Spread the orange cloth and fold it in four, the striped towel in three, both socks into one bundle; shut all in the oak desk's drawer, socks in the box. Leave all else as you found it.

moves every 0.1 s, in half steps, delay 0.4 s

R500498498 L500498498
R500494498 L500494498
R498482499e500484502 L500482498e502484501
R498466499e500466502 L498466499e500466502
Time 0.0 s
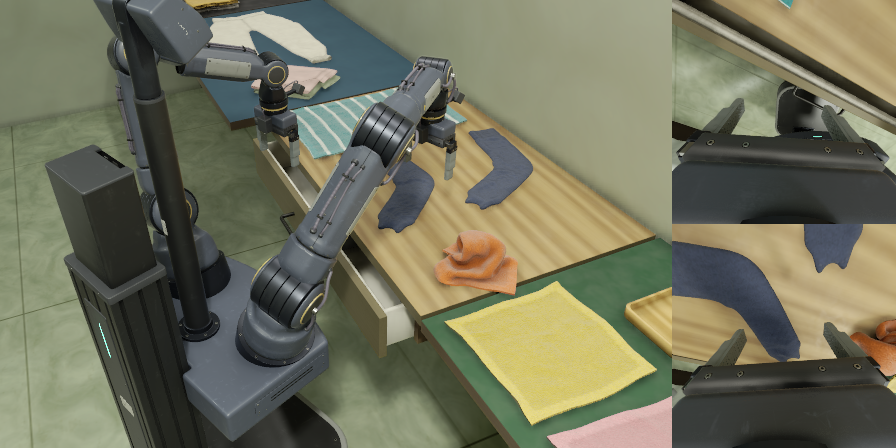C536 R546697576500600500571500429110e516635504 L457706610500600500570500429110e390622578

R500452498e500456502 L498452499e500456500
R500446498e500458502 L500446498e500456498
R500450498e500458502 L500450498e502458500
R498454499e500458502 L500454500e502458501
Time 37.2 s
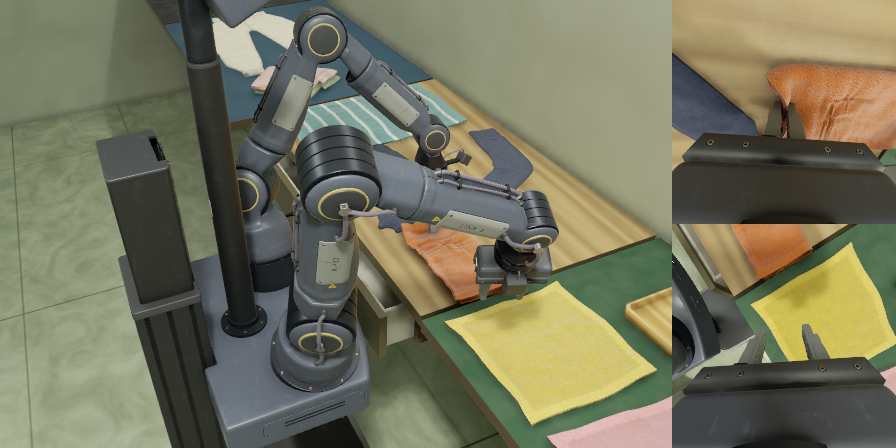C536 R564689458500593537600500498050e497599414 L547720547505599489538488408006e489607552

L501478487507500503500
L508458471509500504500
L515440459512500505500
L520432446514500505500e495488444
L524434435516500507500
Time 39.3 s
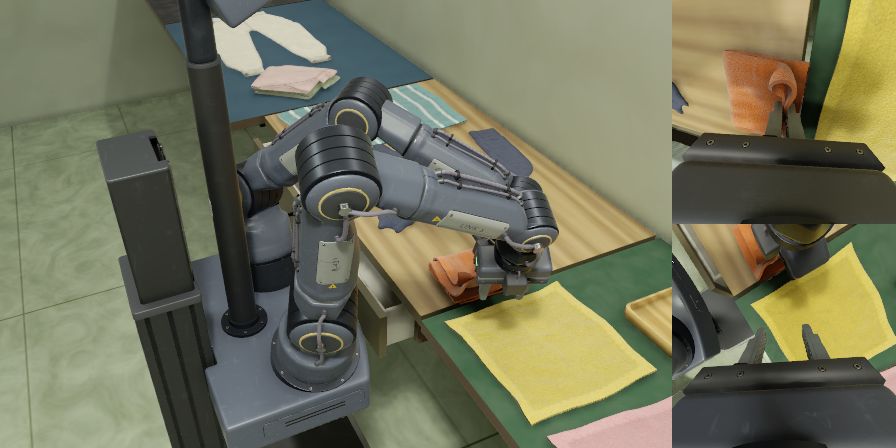C536 R564689458500593537600500498050e497599414 L567714497488596527537530412005e507624505

hold
hold
hold
hold
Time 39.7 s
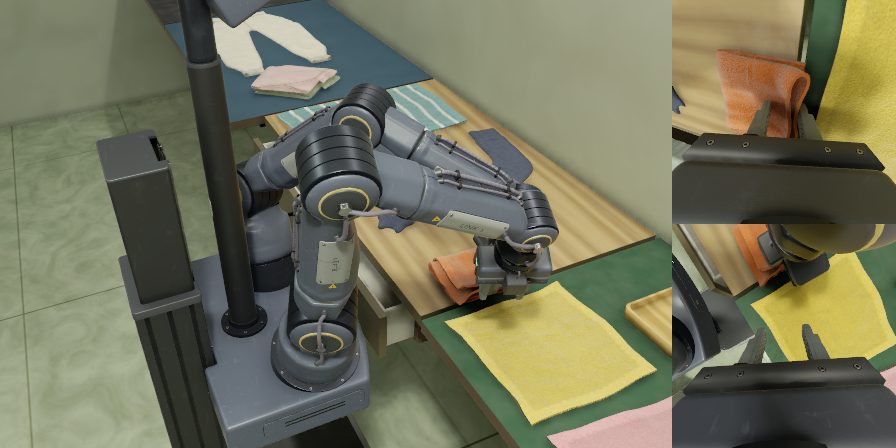C536 R564689458500593537600500498050e497599414 L567715496488595528537531412036e508626504

hold
L499498502
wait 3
L501492494
L503482487
L505464478
L507448478500502500500
L498440492498508500500
L488440517496516501509
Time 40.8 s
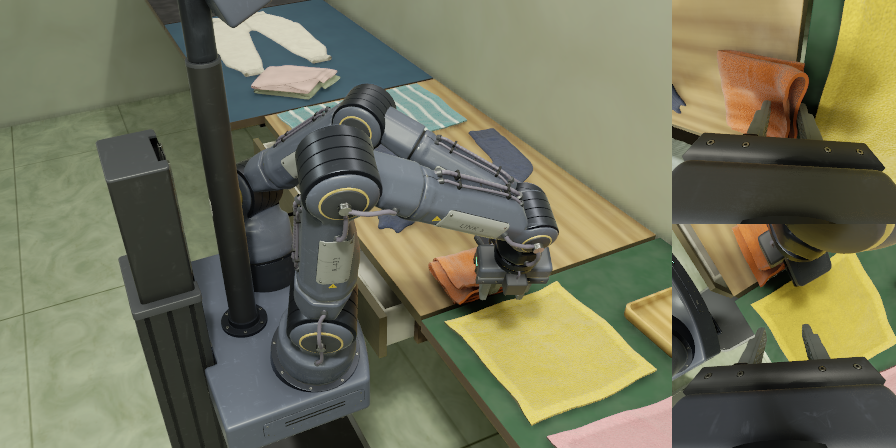C536 R564689458500593537600500498050e497599414 L568714495488595528536531412036e508626504

L470448548494530501500
L459462571492540502500
L450472586488544503500
R497498505 L449476590489546505500
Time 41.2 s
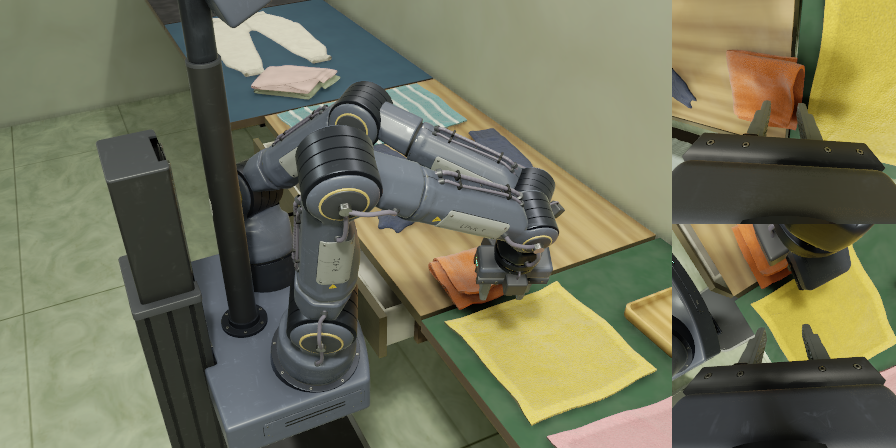C536 R564689458500593537600500498050e497599414 L568704492489595528533530410036e506625503

R492496520496496499500 L449476590491548504500
R487494540493494497495 L447476591491548504500
R481490566489490496500 L446476593489548505500
R475488584485486497500 L448478592489548505500
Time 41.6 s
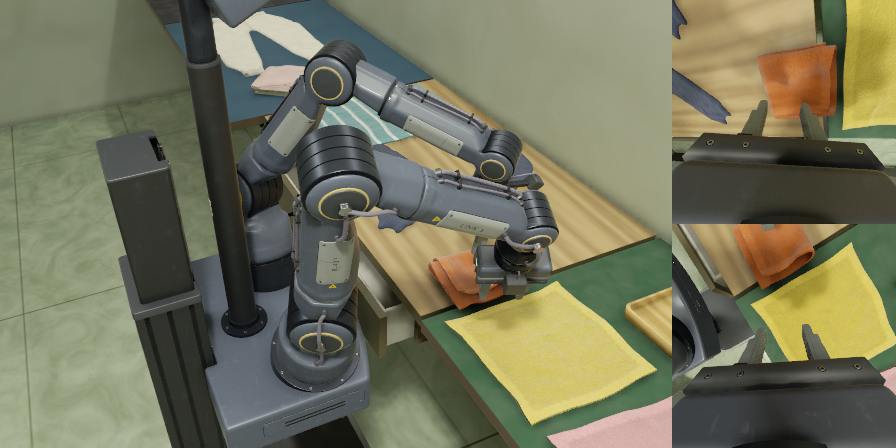C536 R564689458500593537600500498050e497599414 L560696508495597524505524403045e496611516

R474486597481484498500 L448478592491548504500
R472486599481484498500 L448476592491548504500
R471486602483484496500 L448476592491548504500
R471486602483484496500 L447478591491548504500
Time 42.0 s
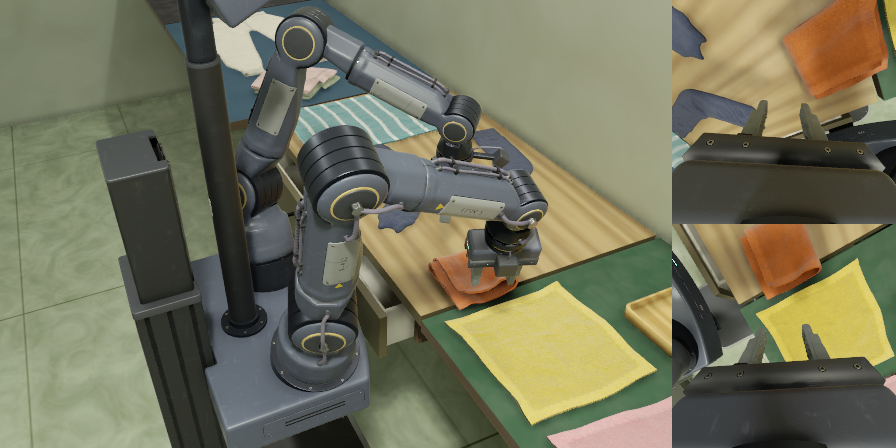C536 R561688469500595531600499504047e498599414 L549691527499599517469516406045e483601535

R472486599483484498500 L449478588491548504500
R473488601483484498500 L449476590489548505500
R473488593485486497500 L455480579491542504500
R475488586485488497500 L462484565493534504500
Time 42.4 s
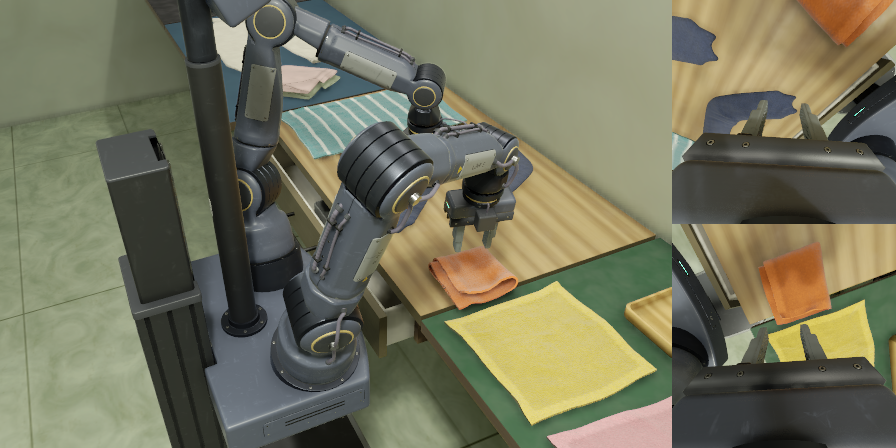C536 R555685490499598518599498516045e511601418 L538687547502600509438508422045e467598551

R480490564489490498500 L475490541497524503500
R487496540494492499500 L487494522498512500500
R494498518498496499500
R497498505 L498496500500502500500
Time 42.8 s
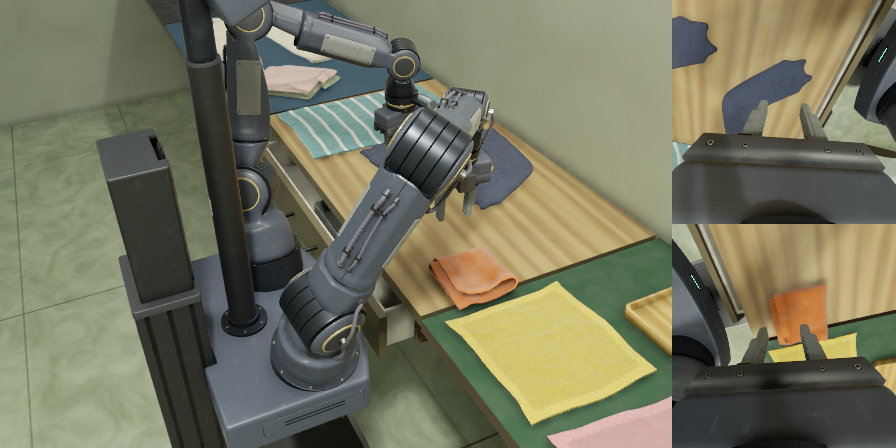C536 R550682511499600505596499527045e526604433 L528682565501600501416501446045e455598559

R500498498500500500500 L500498498
hold
hold
hold
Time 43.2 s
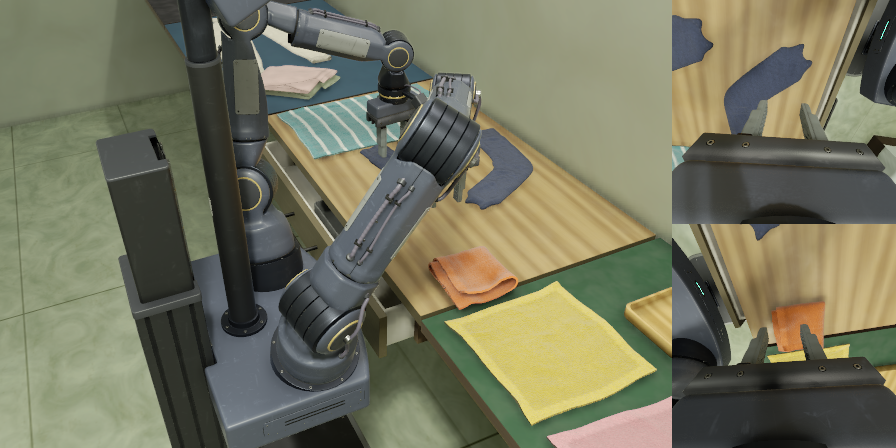C536 R548682519500600500595500531045e531606444 L526681569500600499412500453045e452599560

L499498496
R497498497 L501498494
hold
hold
hold
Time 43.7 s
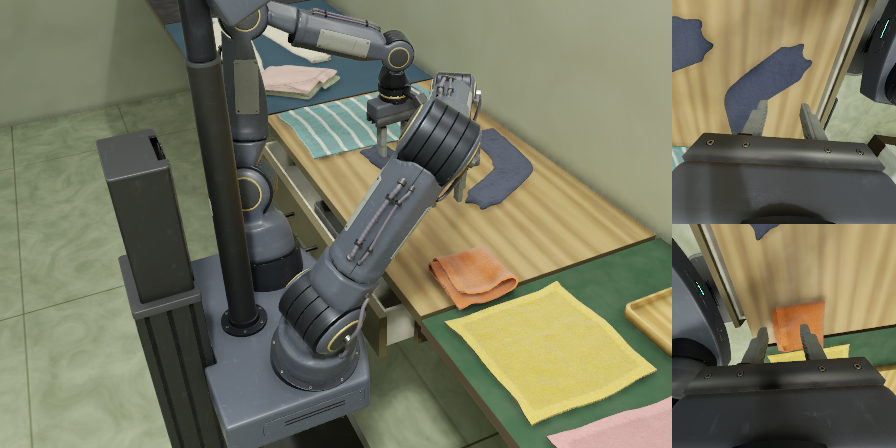C536 R548682518500600500595500531045e531606444 L526681569500600500412500453045e452599560

hold
B500504500
B500511500
B500520500
L497500503 B499528500
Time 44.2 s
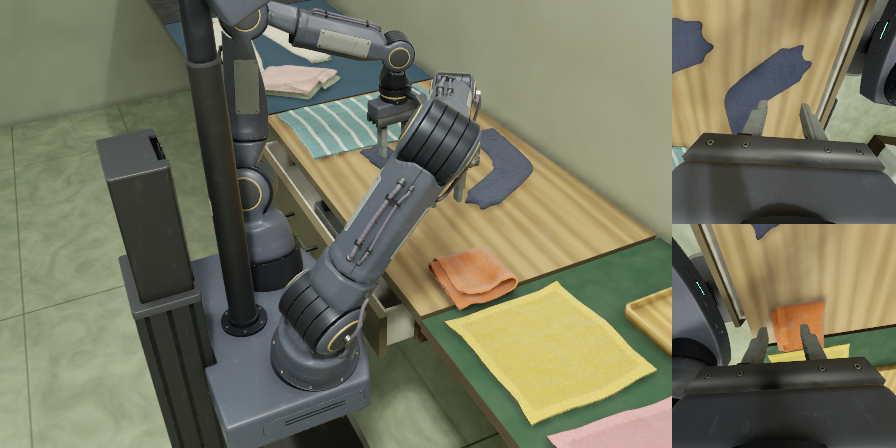C536 R548681518500600500595500531045e531606444 L526681569500600500412500453045e452599560

B499536500
B499542501
B499548501
B499554501
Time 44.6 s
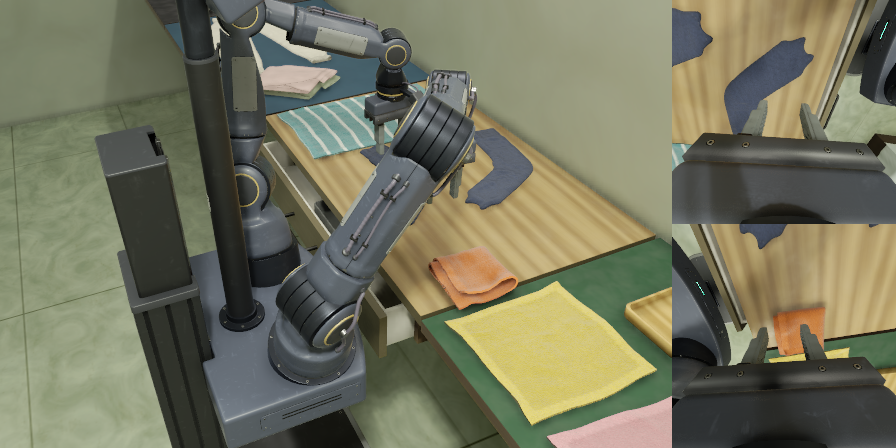C536 R546681523500600500595500531045e529606447 L524681574500600500412500453045e450599564

B499561500
B499564501
B499567501
B499569501
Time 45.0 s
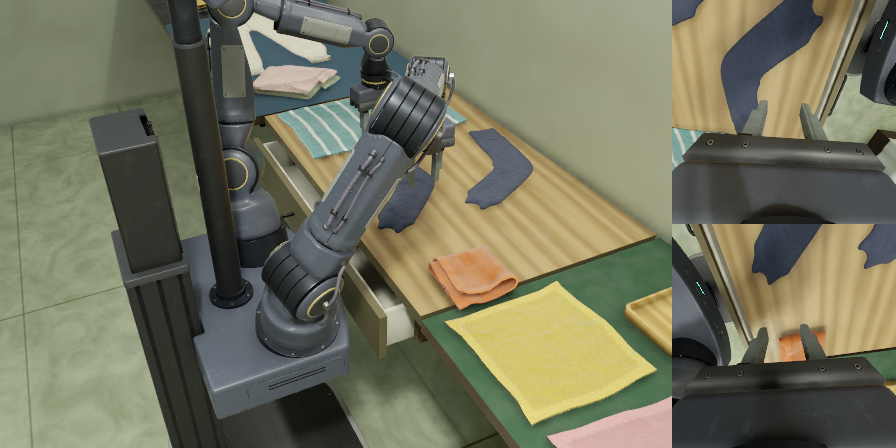C536 R538681540500600500595500532045e522606463 L516681591500600500412500453045e443599580

B499573500
B498572501
B498573501
B499570501
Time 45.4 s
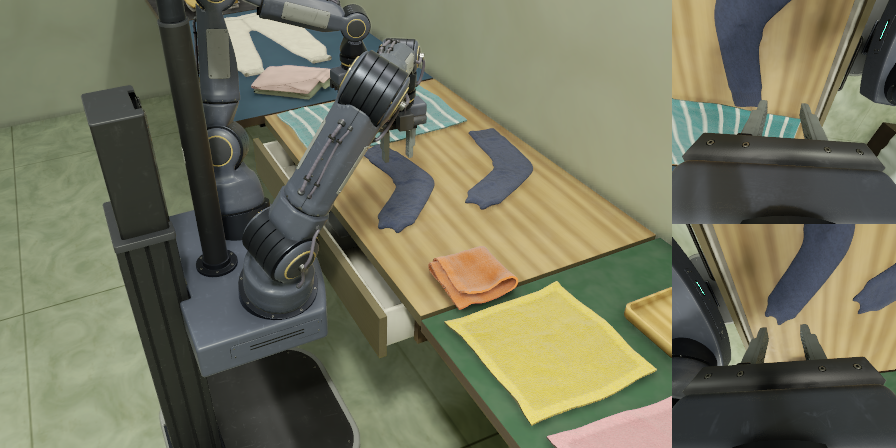C536 R526681566500600500595500532045e511606488 L505681617500600500412500453045e432599604

B499568500
B499566500
B499562501
B499558501
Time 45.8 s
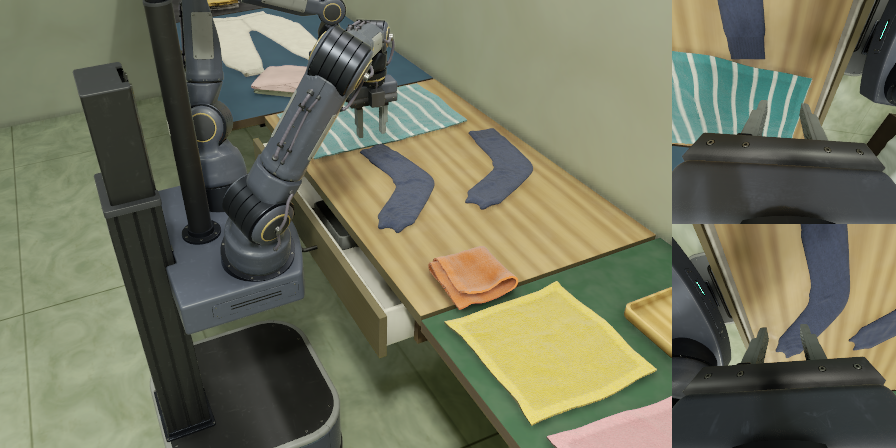C536 R513681595500600500595500532045e498606517 L491681645500600499412500452045e419599633

B499550501
B499544501
B499538500
B499532500
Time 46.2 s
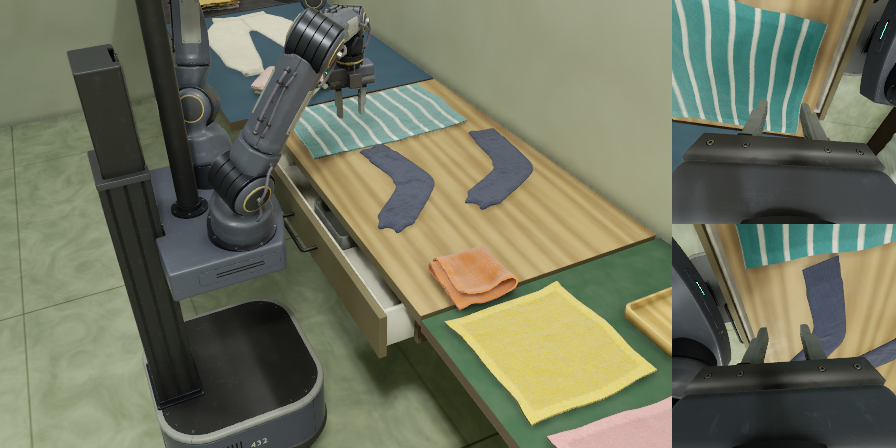C536 R501681620500600500595500532045e487606543 L480681671500600499412500452045e407599659

B500523500
B500515500
hold
hold
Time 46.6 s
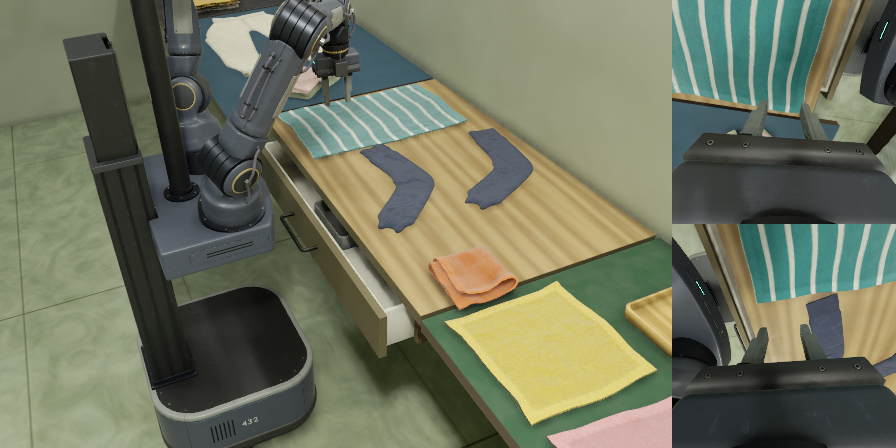C536 R494681637500600500595500532045e478606560 L472681687500600499412500452045e399599676

hold
hold
hold
R489514498500498500496 L489514498500502500496
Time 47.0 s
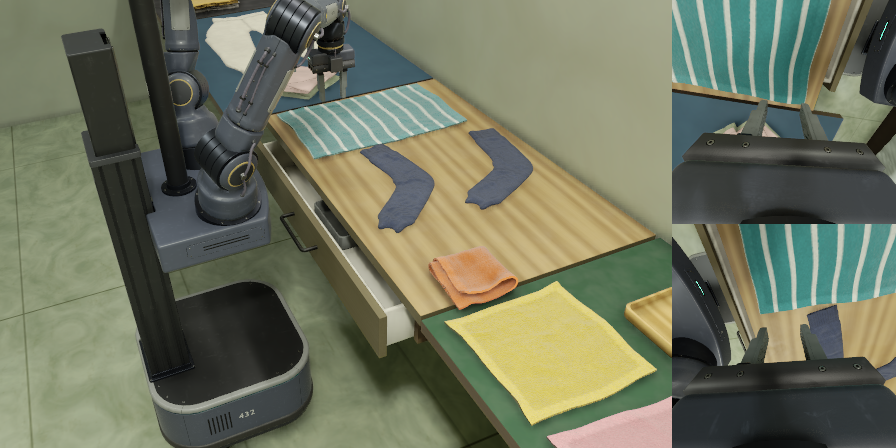C536 R492681642500600500595500532045e475606567 L470681692500600499412500452045e396599683

R479532497501498498500 L478530495501504498500
R464556494501496496500 L464556494503506495500
R452574495503494495500 L452576495503508495500
R443586495503492495500 L445586494503508495500
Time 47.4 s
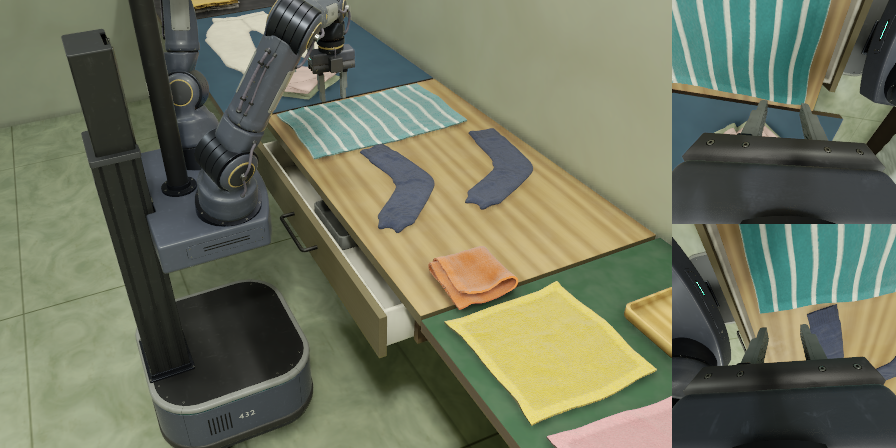C536 R492682642500600500595500532045e476606567 L470682692500600500412500452045e396599683

R445584494503492495500 L447584494503508495500
R458564496501494496500 L460562495501506496500
R472542496501496498500 L472542496501504498500
R485520497 L485520497
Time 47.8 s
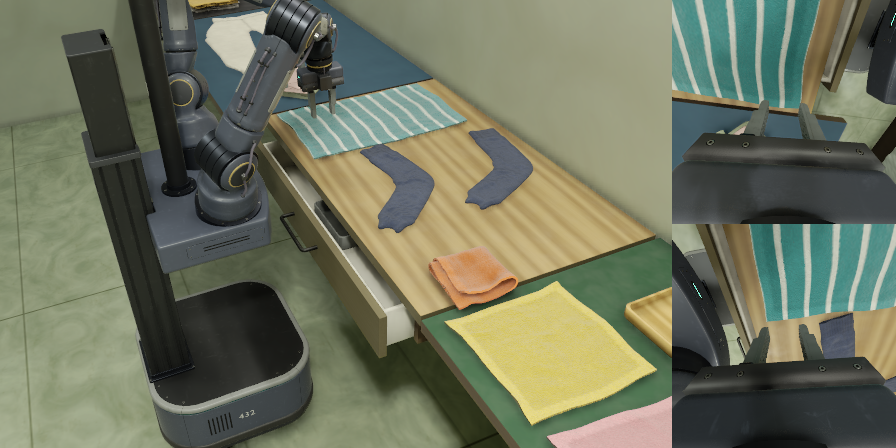C536 R483695641503600501593497536041e475606568 L462695691503600501410503457041e392599683

hold
hold
hold
hold
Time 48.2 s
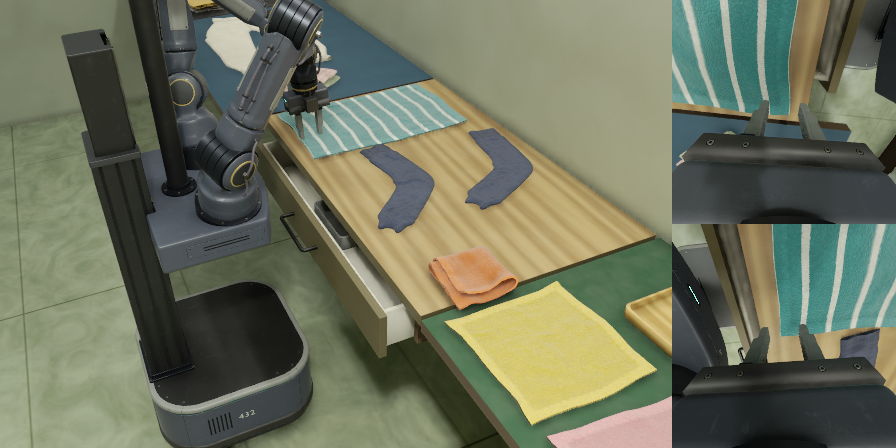C536 R476708640505600502592494539041e476607573 L454708690505600502408506460041e391599683

R500510500 L500510500
R502524500 L502524500
R504538499 L502538501
R504546501 L504546501
R500544500 L502544500
R500536500 L500536498
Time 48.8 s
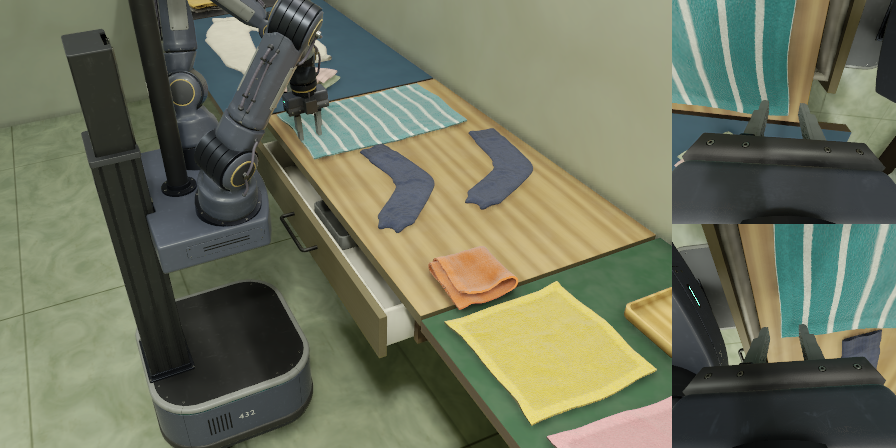C536 R475708640505600503592494539041e476607574 L454709690505600502408506460041e392599684

R500524498 L500524498
R500514498 L500512498
L500504498
hold
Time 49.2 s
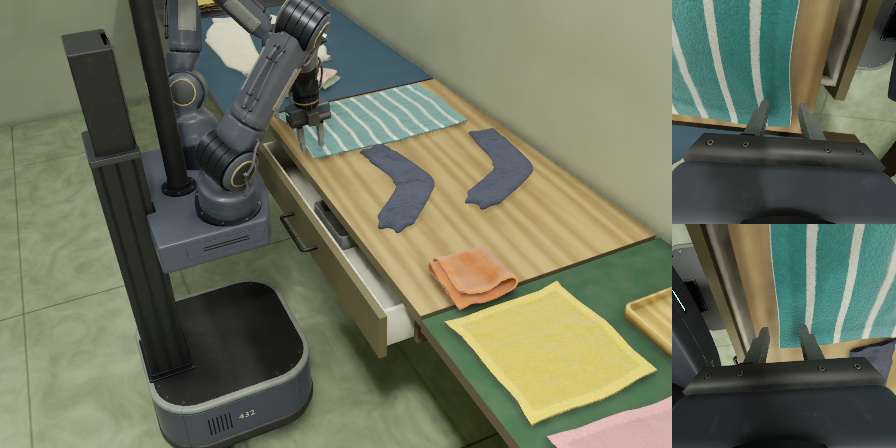C536 R476718641505600502592495539041e479610579 L455718691505600502408506460041e401600685

R498504499498500500460 L500504498500500500460
hold
hold
hold
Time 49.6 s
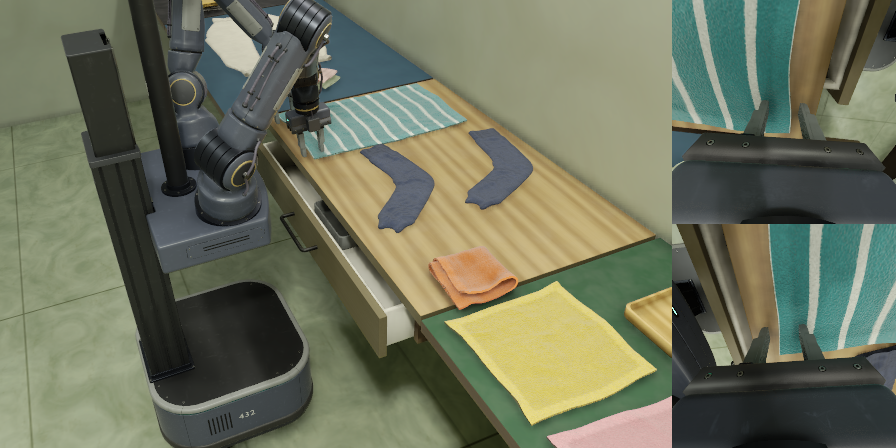C536 R476721641506600503592494539041e480611581 L455721691506600503408506460041e404600685

R497504497
L493504497
hold
hold
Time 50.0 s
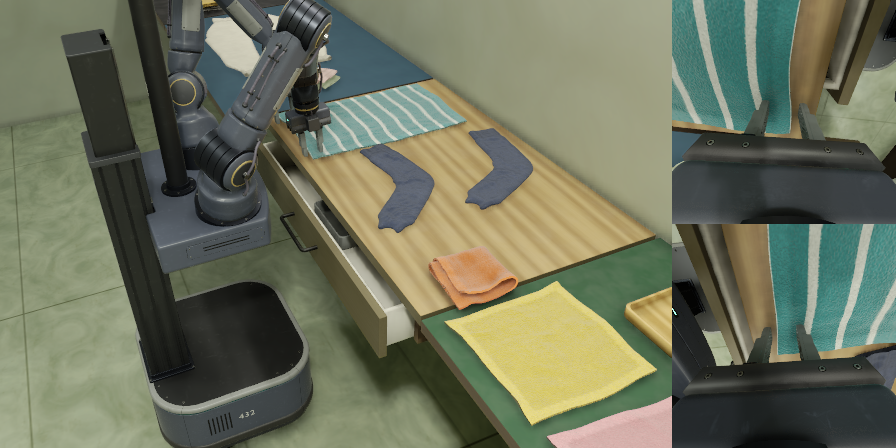C536 R477721641506600502592493539027e480611581 L455721691506600503408507460033e404600685

hold
hold
R497496495 L491494498
R494482493 L489482498
R488460491499500502500 L486460495499500504500
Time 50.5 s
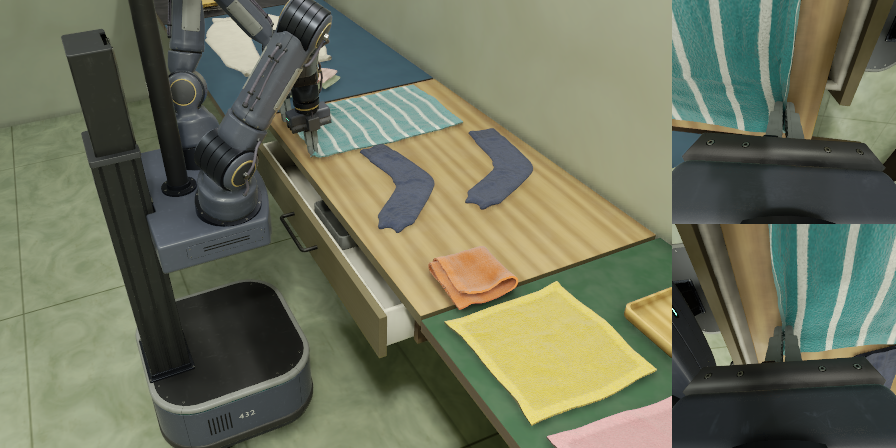C536 R477721641506600503592494539003e480611581 L456721691507600503408507460004e404600685

R481442490497500507500 L482440492497500507500
R474430486495500512500 L472428488495500512500
R465426484492500518500 L464424486492500518500
R459424481489500523500 L459422481491500523500
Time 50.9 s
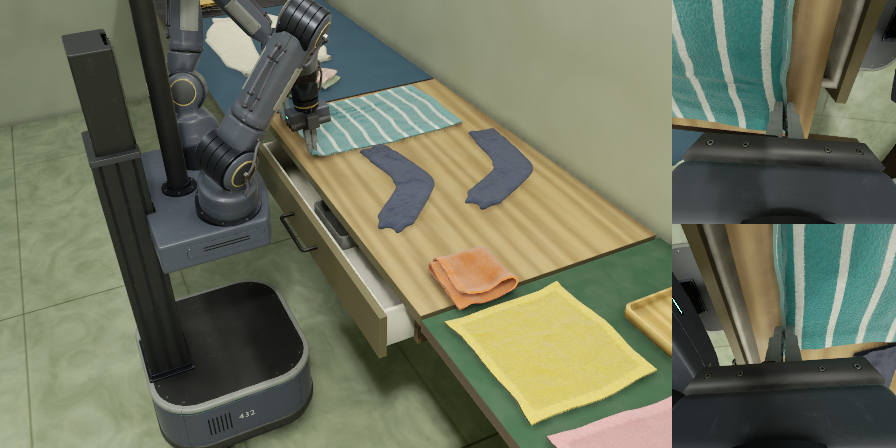C536 R476718641505600502592494539002e480610580 L454718691505600502408506460004e402600685

R456424480488500526500 L454422480490500527500
R456424478488500526500 L454424480490500527500
R460430481489500525500 L457428482490500527500
R472454486491500521500 L470450487491500523500
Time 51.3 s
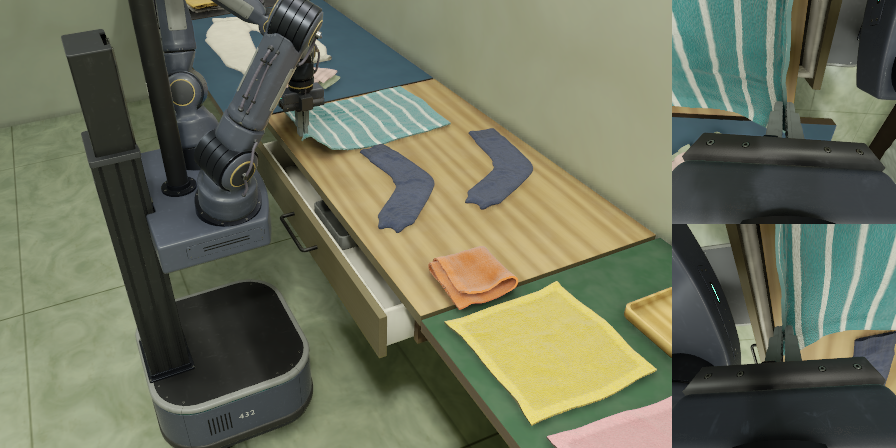C536 R470703638495600498592505539002e476607572 L448703688496600498408495461004e389599683

R488484495492500516500 L488482495492500518500
R513520503 L512516505
R536540512499500504500 L532538515
R556536522500500500500 L553534524
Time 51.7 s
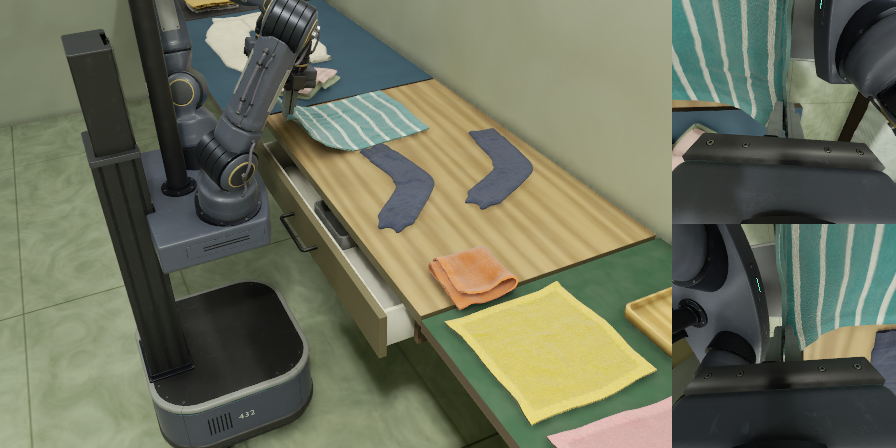C536 R461688634478597491589524539002e474605566 L440688684478597491411476462004e382599683

R570524529 L569520529
R584518534501500496500e540534532 L582514534501500498500
R593520536 L589518538503500497500
R593530536501500496500 L592530540503500497500e598522506
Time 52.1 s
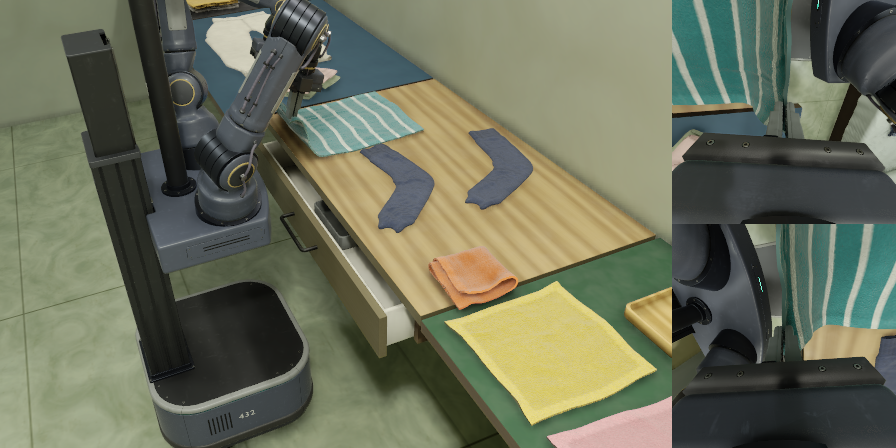C536 R465692636471595488587531538002e478607569 L444693686472595488412470463004e390599683

R591544536 L589542538e600530505
R584558534501500496500 L582554534501500496500
R575564530 L573560532
R561562523501500496500 L560560527
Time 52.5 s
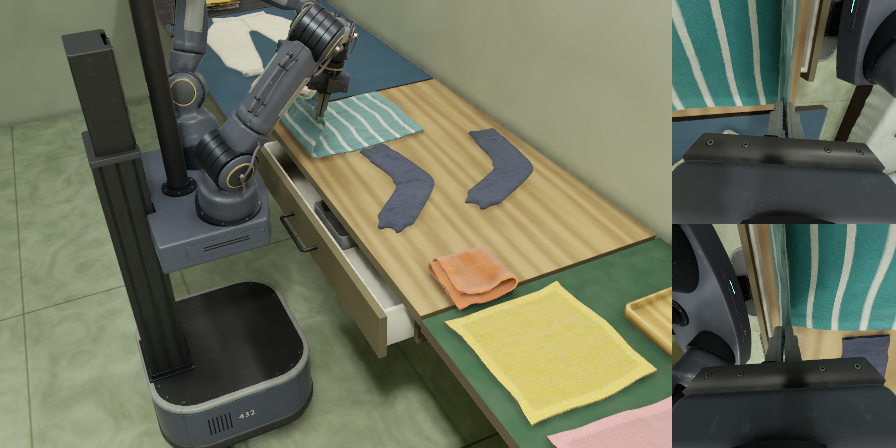C536 R483696644473596489588529538002e486614576 L462697694473596489412471462004e408601685

R549558517501500496500 L546556520501500498500
R533544511 L530542513
R518526506501500498533 L516524508501500498532
R509512502 L507510503
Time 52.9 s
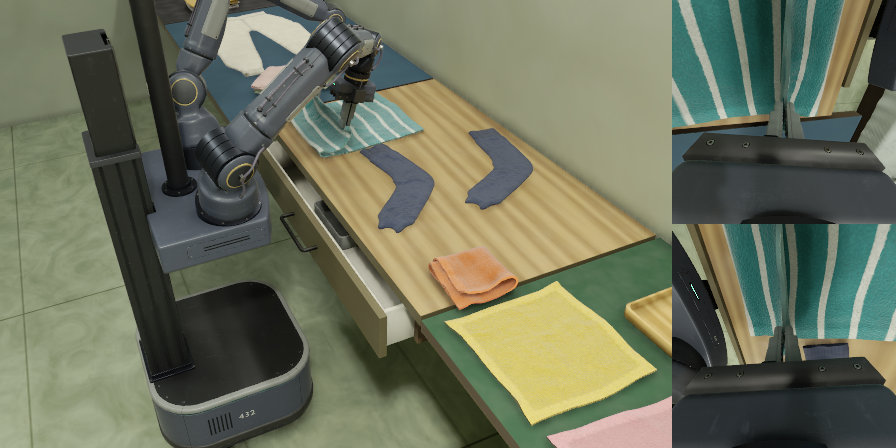C536 R500708651474596489588528538002e494624585 L479709701475596489412473462004e428609688

R503506497500500498500 L502502500
hold
hold
R500498500
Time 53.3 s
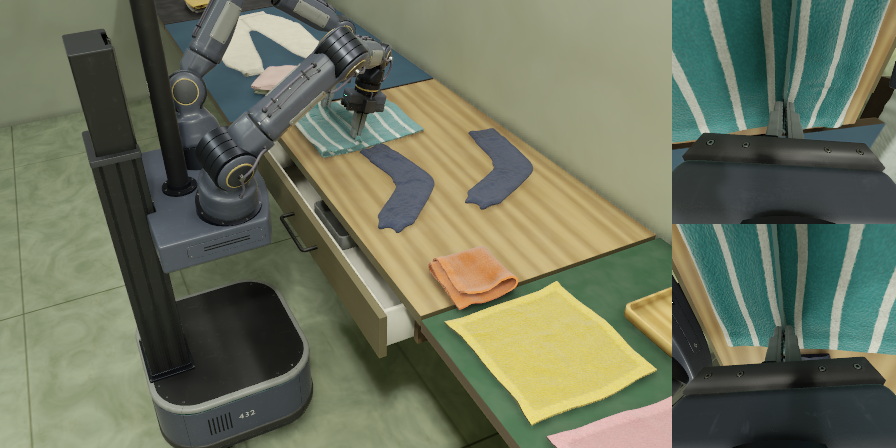C536 R506716653476596490589526538002e498631589 L485717703476597489411474462004e437615690

hold
hold
hold
hold
